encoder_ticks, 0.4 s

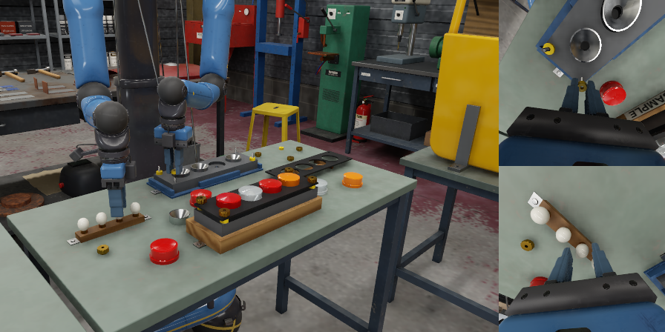R joints 7 4 97 0 -101 -73, 459 -263 53, 0 0 -100, -91 41 0, 38. L joints -47 5 100 0 -105 3, 341 -68 78, 0 0 -100, 70 72 0, 17. Torso joints 769. Base. Camera 1415 -510 525, -79 51 -35, 53 85 3
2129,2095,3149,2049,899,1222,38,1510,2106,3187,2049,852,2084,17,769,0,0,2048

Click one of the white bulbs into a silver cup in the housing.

2130,2095,3141,2049,906,1216,15,1510,2104,3174,2049,867,2084,11,769,0,0,2048
